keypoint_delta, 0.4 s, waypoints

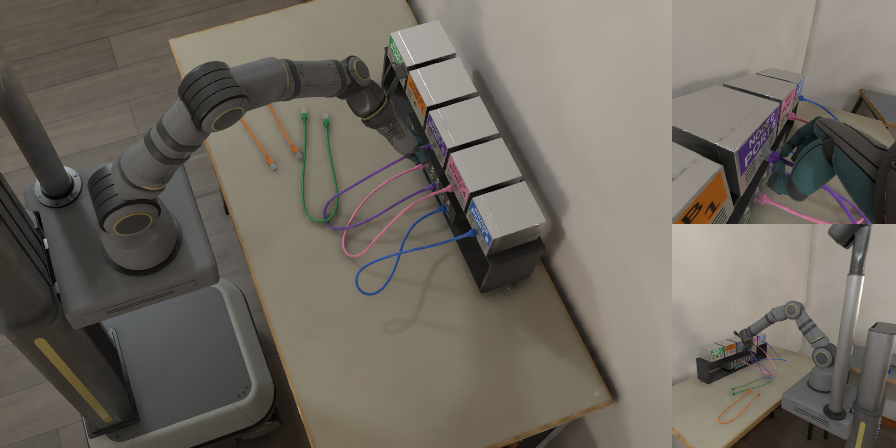R 196 1402 866, 55 81 20, 33 1 -94, 2, tips 14 28 91, 15 49 93, 5 36 62. Base. Camera 2351, 2 89 45, 100 -2 0

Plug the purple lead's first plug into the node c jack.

R499500502502500496499500504t501505497i502491496m500501500
